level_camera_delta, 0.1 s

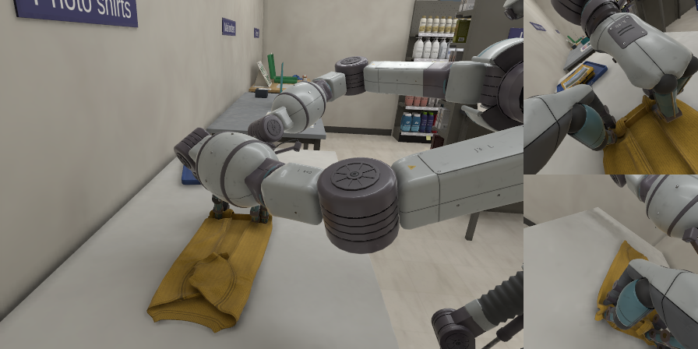R 16 470 898, -1 100 0, -18 0 -98, 0, tips 18 41 153, 30 60 154, 7 63 155. L -105 470 926, 0 100 1, -19 1 -98, 0, tips 19 -45 154, 31 -64 155, 6 -65 154. Base. Camera 494, 1 36 93, 100 -3 0

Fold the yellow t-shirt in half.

R499499499501500499499t507531489i499481491m500489495 L498500497500500500500t506466487i497522490m501511495 B500500500
